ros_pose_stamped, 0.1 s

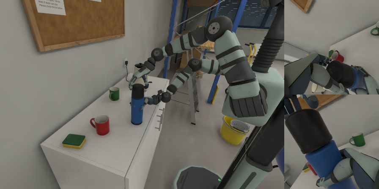R 564 224 129, 12 96 -25, 99 -13 0, 69, tips 13 -3 105, 18 82 106, 4 76 106, -10 78 103. L 563 212 261, 0 -1 -100, -56 -83 1, 81, tips 13 11 103, 17 -89 104, 3 -89 105, -11 -91 102. Camera 174 779 589, 47 -74 -49, -83 -56 5
right_pose: {position: {x: 0.5642, y: 0.2238, z: 0.1287}, orientation: {x: -0.595, y: -0.522, z: -0.458, w: 0.404}}
right_gripper: {position: 0.0690}
right_thumb: {thumb_x: 0.0129, thumb_y: -0.0026, thumb_z: 0.1048}
right_index: {index_x: 0.0177, index_y: 0.0818, index_z: 0.1062}
right_middle: {middle_x: 0.0043, middle_y: 0.0762, middle_z: 0.1065}
right_ring: {ring_x: -0.0102, ring_y: 0.0785, ring_z: 0.1035}
left_pose: {position: {x: 0.5632, y: 0.2123, z: 0.2608}, orientation: {x: 0.956, y: -0.292, z: 0.001, w: 0.004}}
left_gripper: {position: 0.0806}
left_thumb: {thumb_x: 0.0128, thumb_y: 0.0111, thumb_z: 0.1030}
left_index: {index_x: 0.0172, index_y: -0.0889, index_z: 0.1043}
left_middle: {middle_x: 0.0027, middle_y: -0.0895, middle_z: 0.1055}
left_ring: {ring_x: -0.0108, ring_y: -0.0907, ring_z: 0.1017}

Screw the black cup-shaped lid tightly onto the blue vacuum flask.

right_pose: {position: {x: 0.5647, y: 0.2230, z: 0.1267}, orientation: {x: -0.596, y: -0.522, z: -0.458, w: 0.405}}
right_gripper: {position: 0.0537}
right_thumb: {thumb_x: 0.0113, thumb_y: 0.0344, thumb_z: 0.1038}
right_index: {index_x: 0.0169, index_y: 0.0664, index_z: 0.1082}
right_middle: {middle_x: 0.0044, middle_y: 0.0602, middle_z: 0.1044}
right_ring: {ring_x: -0.0097, ring_y: 0.0681, ring_z: 0.1031}
left_pose: {position: {x: 0.5634, y: 0.2129, z: 0.2580}, orientation: {x: 0.956, y: -0.294, z: 0.000, w: 0.004}}
left_thumb: {thumb_x: 0.0128, thumb_y: 0.0111, thumb_z: 0.1033}
left_index: {index_x: 0.0172, index_y: -0.0896, index_z: 0.1043}
left_middle: {middle_x: 0.0028, middle_y: -0.0897, middle_z: 0.1054}
left_ring: {ring_x: -0.0108, ring_y: -0.0909, ring_z: 0.1016}
